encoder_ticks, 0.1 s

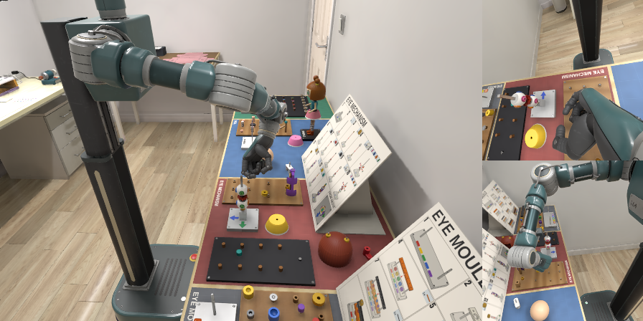R joints 81 10 -117 80 92 -98 -71, 454 -102 86, 26 -79 -55, -82 12 -56, 11, tips 17 29 107, 18 66 108, 7 44 74, -10 40 66, -21 39 60. Torso joints 753. Base. Camera 473 -872 615, -8 85 -52, 100 8 -4
2973,2167,712,2959,3092,928,1243,11,17,29,107,18,66,108,7,44,74,-10,40,66,-21,39,60,753,0,0,2048

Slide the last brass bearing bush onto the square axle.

2962,2159,740,2915,3103,943,1118,11,17,29,107,18,66,108,6,44,73,-10,40,66,-21,39,59,753,0,0,2048
